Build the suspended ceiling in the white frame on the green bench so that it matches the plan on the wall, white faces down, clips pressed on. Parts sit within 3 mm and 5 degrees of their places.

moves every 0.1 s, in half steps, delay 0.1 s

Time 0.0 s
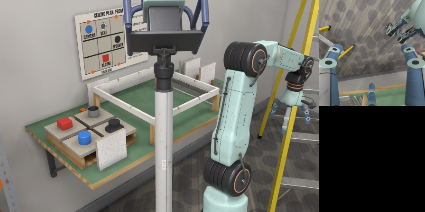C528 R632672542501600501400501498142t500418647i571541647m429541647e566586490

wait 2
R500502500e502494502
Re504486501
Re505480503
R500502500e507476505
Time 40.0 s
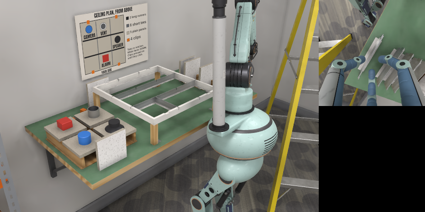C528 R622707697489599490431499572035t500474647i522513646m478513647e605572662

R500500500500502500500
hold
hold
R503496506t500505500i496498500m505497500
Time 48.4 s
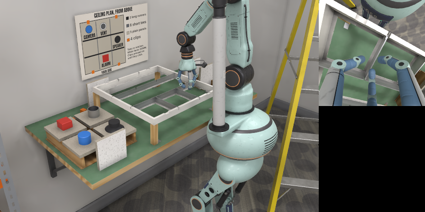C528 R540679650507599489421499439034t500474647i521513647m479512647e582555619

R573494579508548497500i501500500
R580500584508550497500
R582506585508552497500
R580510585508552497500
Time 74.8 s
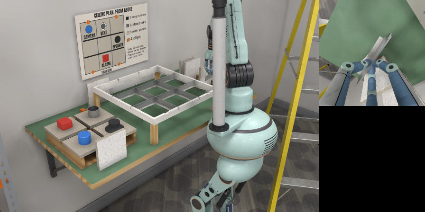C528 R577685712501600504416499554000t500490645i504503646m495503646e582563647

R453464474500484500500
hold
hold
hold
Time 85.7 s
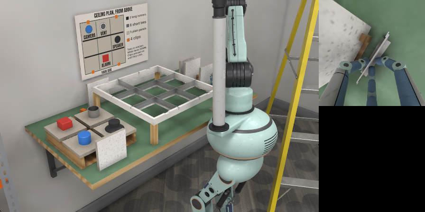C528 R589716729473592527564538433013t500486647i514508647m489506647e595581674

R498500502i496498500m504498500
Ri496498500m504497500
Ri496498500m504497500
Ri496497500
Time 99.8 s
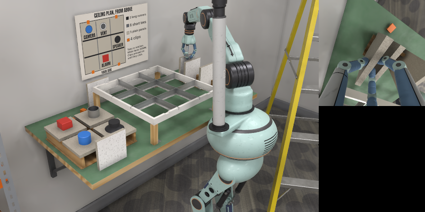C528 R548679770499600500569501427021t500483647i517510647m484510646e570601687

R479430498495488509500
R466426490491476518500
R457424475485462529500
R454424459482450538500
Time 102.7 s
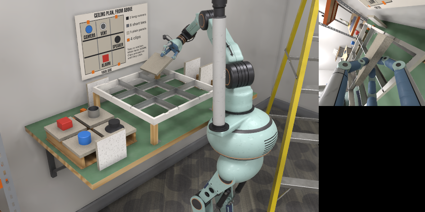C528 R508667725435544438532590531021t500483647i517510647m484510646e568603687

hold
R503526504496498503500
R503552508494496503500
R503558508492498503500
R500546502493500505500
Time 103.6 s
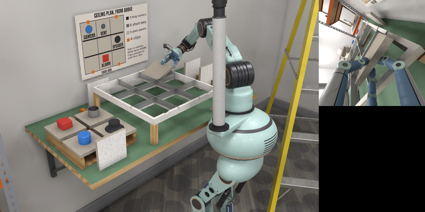C528 R508681726434537435527593525021t500483647i517510647m484510646e567615693

hold
Rt500501500i500499500m500499500
Rt500501500i500500501m501500500
Rt500498500i502501500m498501500
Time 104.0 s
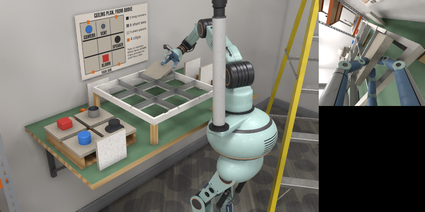C528 R508681726434537435527593526021t500482647i517510647m484510646e567615693

Rt500497499i504502499m496502499
Rt500490499i508504499m491504500
Ri508504499m491504500
Rt500494500i505502500m494502500
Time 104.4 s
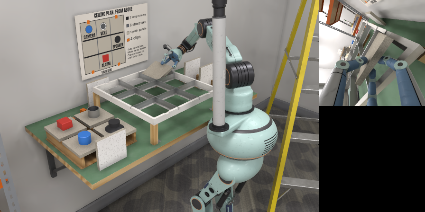C528 R508681726434537435527593526031t500477647i520513647m480513646e567615693

R502500502t500499500i502500500m498500500
R505498505502500498500i500499500
R508498509503500495500
R512500510505500495500
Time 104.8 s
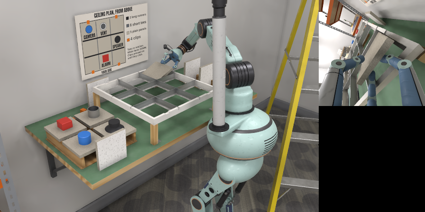C528 R509681727434538435528592526042t500472647i525515646m474515646e568615693

R510502508505500495500
R507502507505500495500
R505502505505500495500
R505500503503500495500
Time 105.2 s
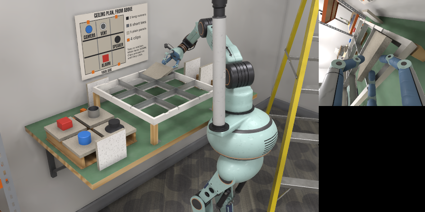C528 R511682728436543437531590530041t500472647i525514646m474515646e568614693

R503500504504500497500
R503500504504500497500m501499500
R503498504503500495500
R505498503
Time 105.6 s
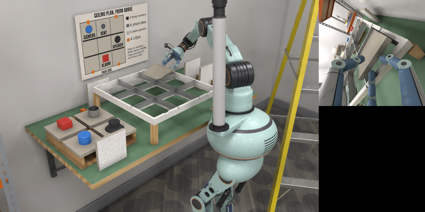C528 R512682729437546438534589532041t500472647i525514646m475515646e569613693

R507496505505500495500
R510492508507500493500
R507490507507500493500
hold
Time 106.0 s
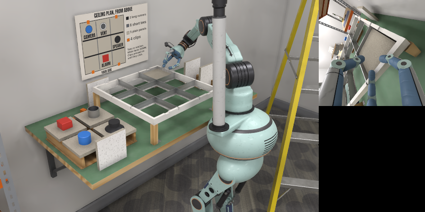C528 R513681731439551440537586535040t500472647i525514646m475514646e569611692

hold
R500498500
R502480502499500496500
R507460505498504490500
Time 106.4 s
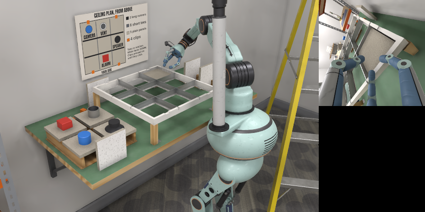C528 R513680731440553440538585536040t500472647i525514646m475514646e569610692

R518458511497510480500
R527466518497518470500
R539478526497526458500
R546484531495532450500
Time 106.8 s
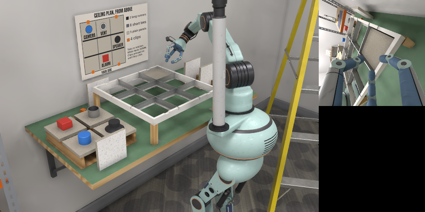C528 R518672734444562445556577530040t500472647i525514646m475514646e571603688

R551490534497538446500
R553494535499542447500
R553496535501546449500
R553498535504548451500
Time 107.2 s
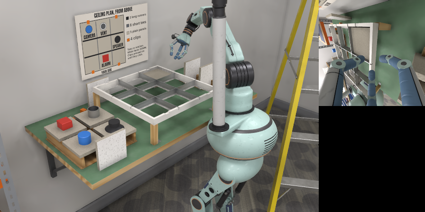C528 R530670742457580458587549506040t500472647i525514646m475514646e573597685

R553498535506550452500
R553500535509550456500
R553500537511552457500
R551502536513554459500
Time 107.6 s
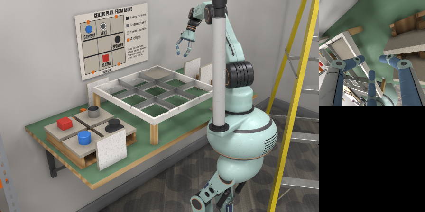C528 R542670751474594476594518472040t500472647i525514646m475514646e574593682

R549506534516554463500
R546510531517550469500
R539512528518542475500
R530518521515534479500
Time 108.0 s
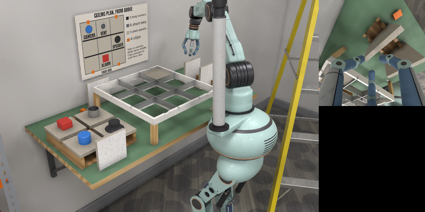C528 R552672758490599491581503441040t500472647i525514646m475514646e574590680

R519528513510522486500
R507530507505512493500
R503520504
hold
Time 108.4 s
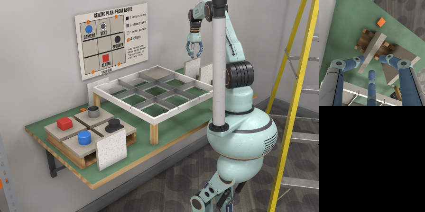C528 R557677762500600500568500427040t500472647i525514646m475514646e573590680

hold
hold
hold
R500510500502500502500
R498518500
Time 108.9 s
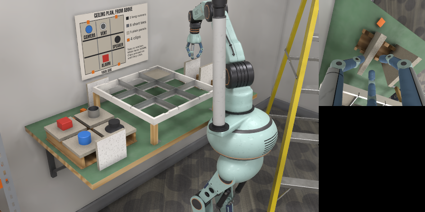C528 R557678762500600500569500427040t500472647i525514646m475514646e573590680

R498526500
R498534500
R498530500
R498522502
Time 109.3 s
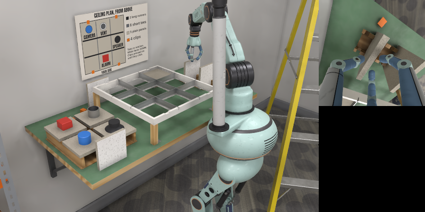C528 R556683762500600501568501427040t500472647i525514646m475514646e573591681

R498514502
R498508502
hold
hold
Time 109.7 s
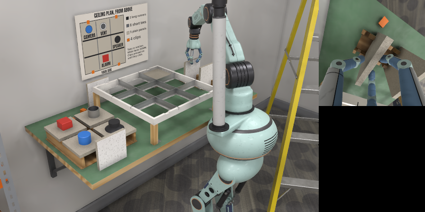C528 R556687762499600501568501427040t500472647i525514646m475514646e573593682

hold
Rt500512500i492496500m508496500
hold
Rt500510500i493496500
Rm504498500
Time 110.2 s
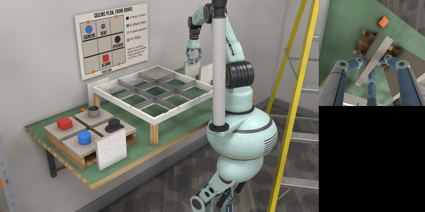C528 R556687762499600501568501427026t500482647i519511647m481511647e573593682

Rt500506499i496497500m505496500
Rt500508498i494495499m506494499
Rt500510497i493494498m506493498
Rt500510495i493492496m506492496
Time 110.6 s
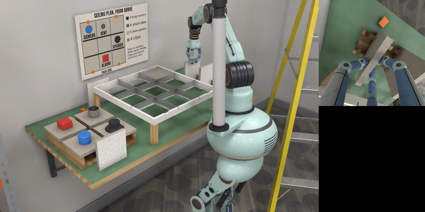C528 R556686762499600501569501427021t500483648i516511648m484511648e573593682

Rt500511494m506491495
Rt500512492i495491494m504490494
hold
hold
R500476500
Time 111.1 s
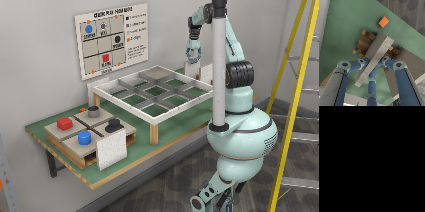C528 R556687762499600501569501427020t500483646i515510646m484510646e573593682

R500454498
R501442496500498500500
R503442491498496502500
R504440477495486507500
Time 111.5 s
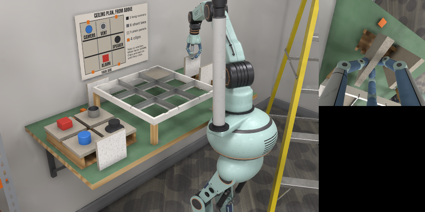C528 R556675761499600501570501428020t500483646i515510645m484510646e574589679

R507442456490474514500
R508442430486462523500
R510444409483452529500
R513448398484448535500
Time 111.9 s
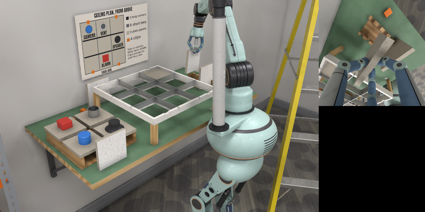C528 R558663747485598490586508449020t500483646i515510645m483510645e578579670

R509454403486450537500
R505472438490466524500
R502490477
hold
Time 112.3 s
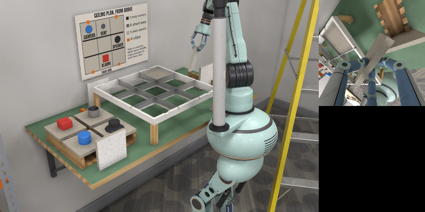C528 R559656733473594479593520470020t500483646i515510645m484510645e582573664

hold
hold
hold
R506482454497478519500
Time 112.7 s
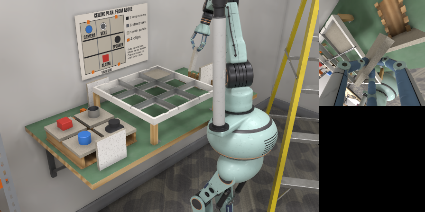C528 R559657733473594478593520470020t500483646i515510645m484510645e582573664

R511466411495456539500
R513458388496450549500
R511466388496452549500
R507480391498454549500
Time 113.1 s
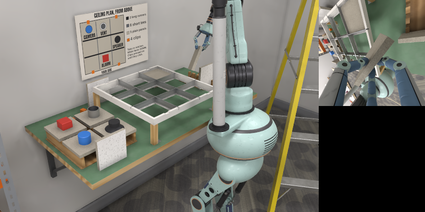C528 R561649711455581463587549501020t500483646i515510645m484510645e586566654

R503498392498458549500
R501518390499462551500
R501534390499466551500
R500544394500470547500
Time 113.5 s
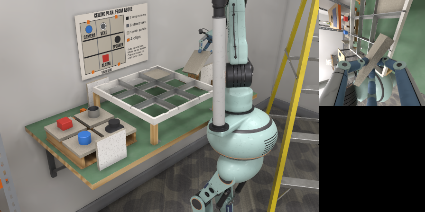C528 R561651690442565450564574521020t500483646i515510645m484509645e588563649

R500550405502474544500
R499556423502480536500
R499558447501486526500
R499550472500492512500
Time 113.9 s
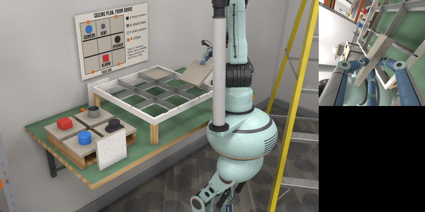C528 R561663670435546440534589531020t500483646i515510645m484509645e591567655

R500538490
R499520496
R500508500500500500500
hold
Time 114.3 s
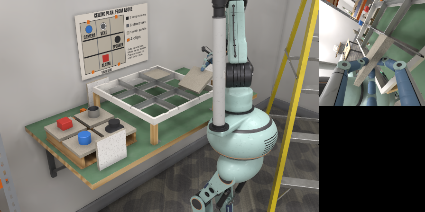C528 R561669669435545439532589532020t500483646i515510645m484509645e591569659

hold
hold
R500518502497496505500
R503538504493494509500
R503546506493496509500
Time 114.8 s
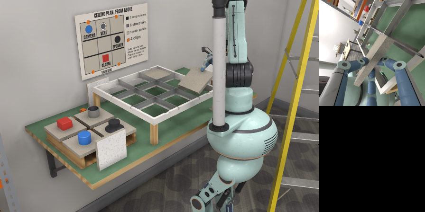C528 R561671669435543437529590531020t500483646i515510645m484509645e592573665

R501542504495500507500
R498534498495500505500
R500526498496500503500
R500514498498500502500
